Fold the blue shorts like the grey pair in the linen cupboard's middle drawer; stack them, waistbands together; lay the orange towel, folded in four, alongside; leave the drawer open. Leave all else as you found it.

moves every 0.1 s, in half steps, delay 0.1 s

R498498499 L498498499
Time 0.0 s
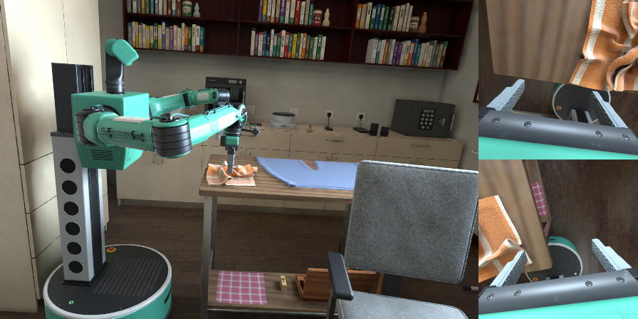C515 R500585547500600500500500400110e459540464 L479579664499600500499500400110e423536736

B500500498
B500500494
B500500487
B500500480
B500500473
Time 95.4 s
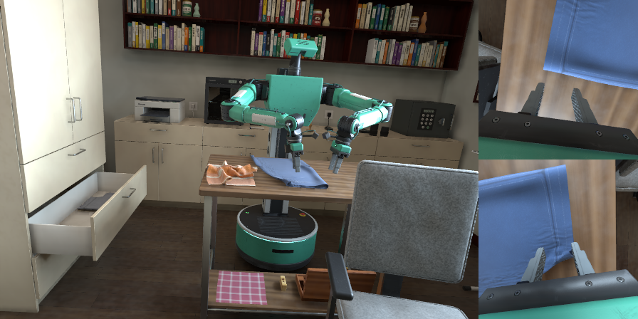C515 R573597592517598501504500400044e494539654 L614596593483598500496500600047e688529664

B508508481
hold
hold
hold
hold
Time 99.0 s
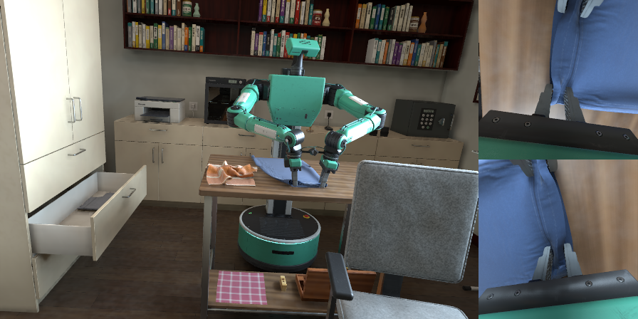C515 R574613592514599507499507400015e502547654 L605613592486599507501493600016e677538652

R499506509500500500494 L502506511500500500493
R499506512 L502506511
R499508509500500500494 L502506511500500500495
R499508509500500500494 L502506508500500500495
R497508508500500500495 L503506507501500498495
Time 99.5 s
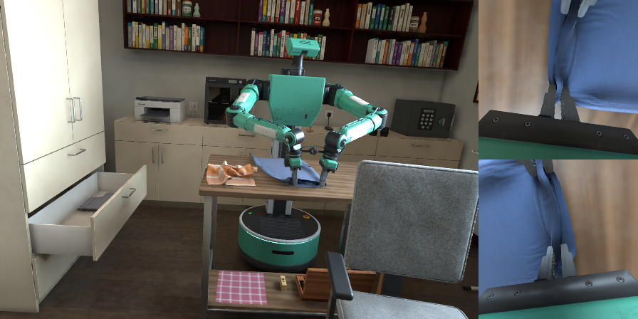C515 R574613593514599507500507400010e501547655 L605613594486599506501494600010e679538652

R497508505500500500495 L501506506501500498495
L501506506500500500495
hold
hold
L501508503503500499500
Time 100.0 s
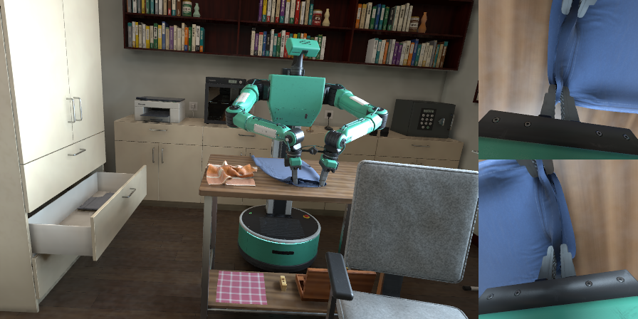C515 R575612594514599507500507400008e500547655 L605613594486599506501494600010e679538653

hold
L502506504
hold
hold
R497500505 L502496504
R496490507e497492498 L501486506
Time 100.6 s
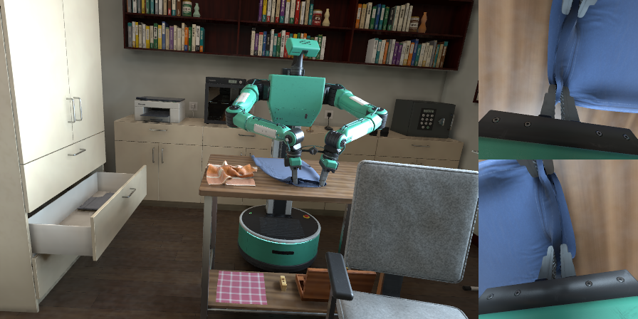C515 R575612594514599507500507400008e500547655 L605613594486599507501493600010e679538653

R497476505e495486497 L502472508
R498460506e493480496 L501458510
R499452509 L501452510
R499450509 L499452509
R500452507 L502454508e506476499
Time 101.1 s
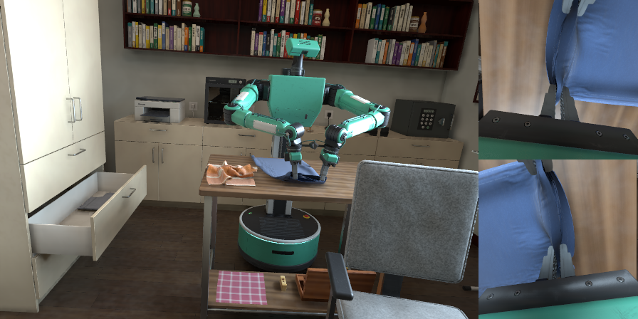C515 R574605595514599507500507400007e498543654 L605606596486599507501493600009e681534652

R500456507 L500456507e502474497
R500458507 L500458507
R500462507 L499464509
R498470506 L501470506
R499480504 L499480504
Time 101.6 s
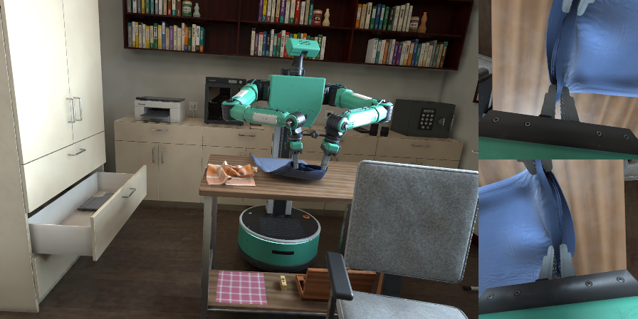C515 R574594596514599507500507400007e495538654 L605594597486599507501493600009e684528652

R501488503 L501488503
hold
L501498503
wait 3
R499498502 L499498502
R497498501
hold
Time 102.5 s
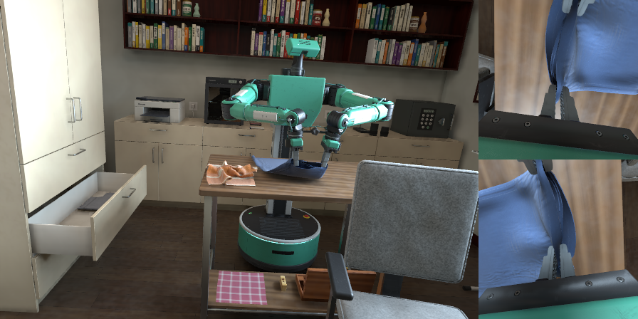C515 R574592597514599507500507400007e495537654 L605592597486599507501493600009e684527652

hold
hold
hold
R501482510496500499500 L499482509496500499500
R499462519493500500500 L499462519493500500500
R498442528488500499500 L501442527488500499500
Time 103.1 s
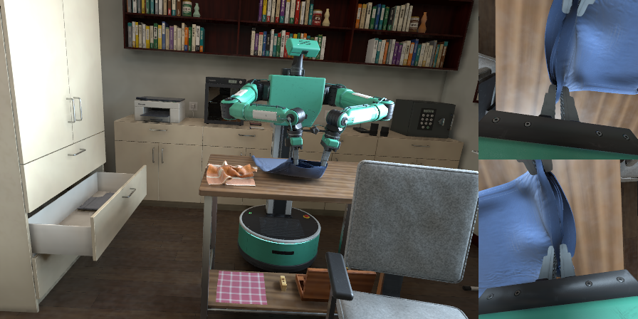C515 R574589598514599505500505400007e494537654 L605589598486599505500495600008e685526653

R501432534486500500500e473468504 L499432533487500501500
R501428534484500502500e472464505 L501426534486500500500
R500428536486500500500e475464505 L500428536486500500500
R500428536486500500500e477470506 L500430536486500500500
R500428539486500500500e482472505 L500430536486500500500
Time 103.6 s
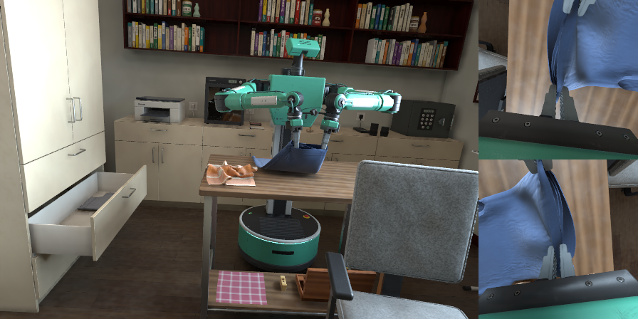C515 R574571606514599492500492400007e486529656 L605571607486599492500508600008e693517656

R500428539484500499500e481472507 L500428539486500500500
R499430540484500499500e484470506 L501430542486500500500
R500430543486500500500e484468506 L500430543486500500500
R500430543484500502500e491466503 L500432543486500500500
R500432543483500500500e489466505 L500434543486500500500e513462513
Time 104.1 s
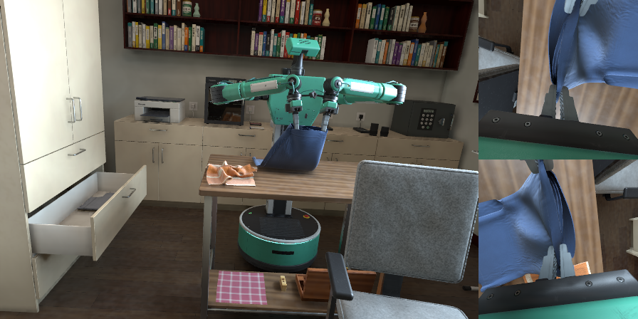C515 R574553617514597478500478402007e480520658 L605552617486596478500522597008e699506659

R500434546483500500500e492466504 L500434546484502499500
R501434549483500500500e492466504 L501434549483502500500
R501436549481500499500e497464505 L500438550483500500500
R500436550481500499500e496462507 L500438550484500499500
R500434550483500500500 L500434550484500499500
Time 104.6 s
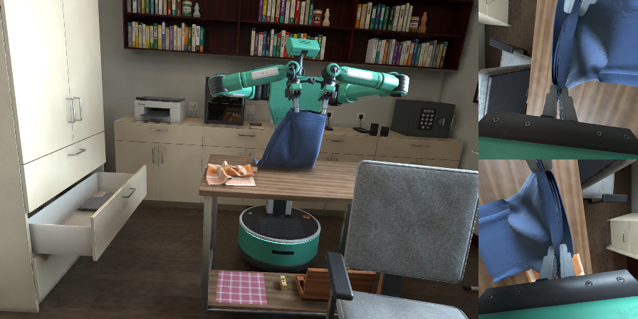C515 R574535629514592462499462408007e477510659 L605535629486592463500538593003e703496664

R500434550483500500500 L499436552483500500500
R500434550483500500500 L500436550483500500500
R501432549481500499500 L501434549481500499500
R500432546481500499500e501440513 L499432548481500499500
R500430543481500499500e496420524 L499430545483500500500
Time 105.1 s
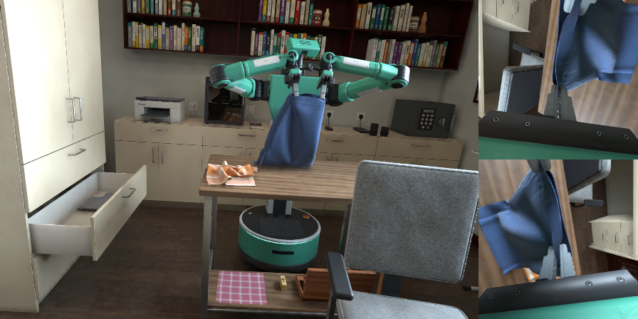C515 R574518642514584447499447415007e478499661 L605518642486584448500553585003e704485668

R501428542481500499500e499422526 L499430540483500500500
R500426539480500501500e498420532 L500428539479500498500
R500426536478500500500e501426534 L500426536478500500500
R499428533478500500500e503440528 L499430533480500501500
R502436530483500500500e500444532 L500438529483500500500
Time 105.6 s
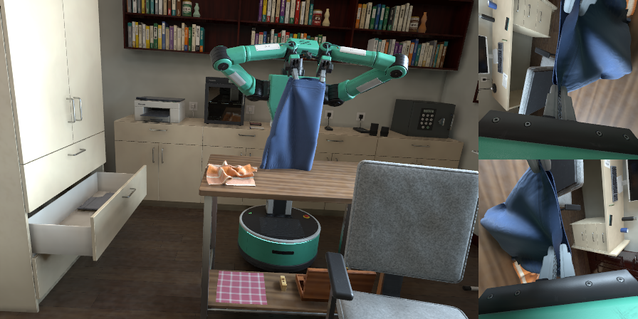C515 R574499652514573433499432426007e477477669 L605498652486573433500567574003e703472673

R500450522486500500500e494446537 L500450522486500500500
R500464514490500501500e494462527 L499464516490500501500
R499480509 L499480509
R499492504 L501494503498500499500
R500498500498500499500
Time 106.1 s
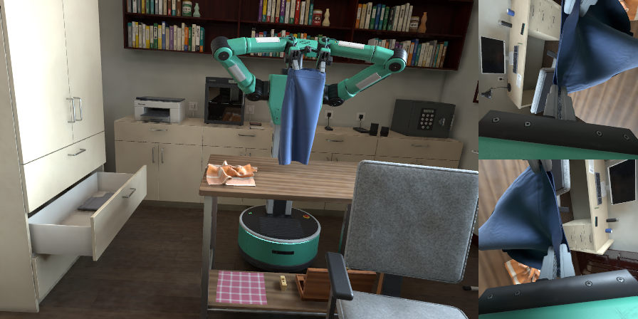C515 R574489656513567427500426433007e477465676 L605489656485567427500574567003e702465677

hold
hold
hold
R499496504
hold
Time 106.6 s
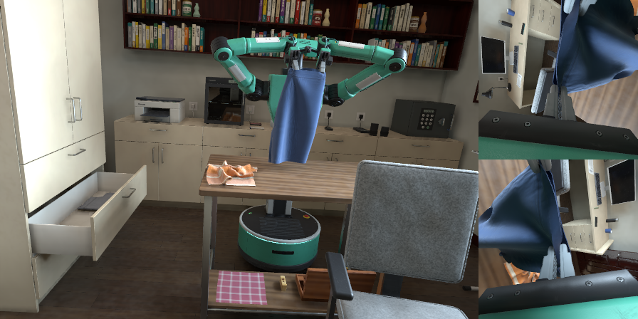C515 R574489656514566426499426433007e477465676 L605489656486566427500574567003e702465677

hold
R501498503
hold
hold
hold
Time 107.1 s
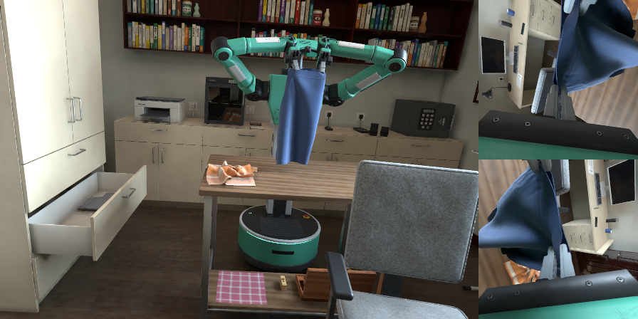C515 R574489656514566426499426433007e477465676 L605489656486567427500574567003e702465677

hold
hold
hold
hold
hold
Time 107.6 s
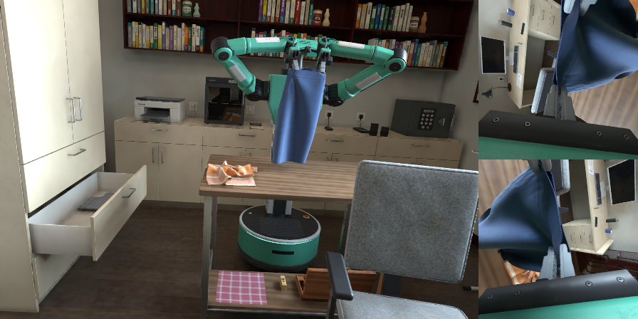C515 R574489656514566427499426433007e477465676 L605489656486567427500574567003e702465677

hold
hold
hold
hold
hold
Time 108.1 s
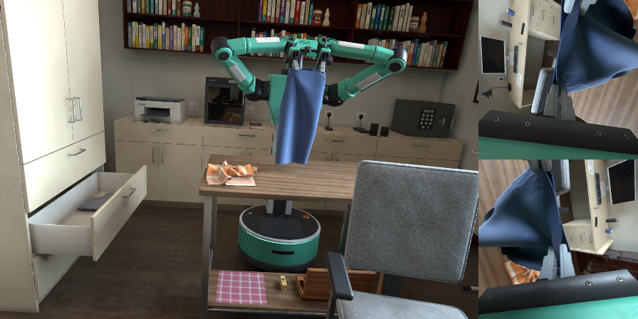C515 R574489656514566427499426433007e477465676 L605489656486567427500574567003e702465677

hold
hold
hold
hold
hold
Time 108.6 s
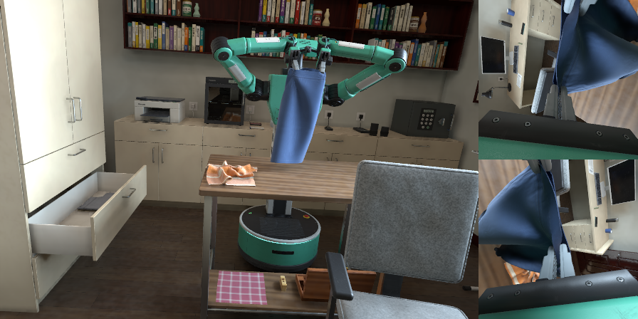C515 R574489656514566427499426433007e477465676 L605489656486567427500574567003e702465677

hold
hold
hold
hold
hold
